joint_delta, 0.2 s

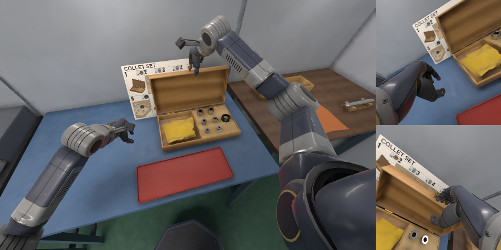R joints 29 86 -63 64 52 -72 30, 703 -194 305, 13 2 -99, 99 1 13, 44, tips 16 21 124, 21 78 125, 4 83 125, -12 84 122, -28 86 109. L joints 51 47 -75 114 29 -78 47, 503 126 157, 9 -21 -97, -100 1 -10, 13, tips 15 -27 124, 15 -67 125, 6 -44 74, -10 -40 66, -21 -39 59. Torso joints 648. Base. Head -14 50. Camera 109 -19 645, 62 -15 -77, -24 -97 0

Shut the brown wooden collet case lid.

R421531508334505549427514t499489501i500505500m500500501r500500500 L500501501501501499500500t501500500i500500500m500500500r500500500l500501499 E501500
